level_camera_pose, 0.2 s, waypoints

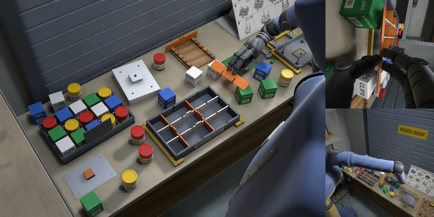R 313 1179 1117, -68 37 -63, -28 -93 -25, 0, tips 0 -8 175, 15 12 178, -15 12 178. Base. Camera 1268, 0 79 61, 100 0 0
R578795529432537437472407475000t500500500i500500500m500500500 B500500500

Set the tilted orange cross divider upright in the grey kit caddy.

R578790529432538437472407475001t500526485i500477489m500477489
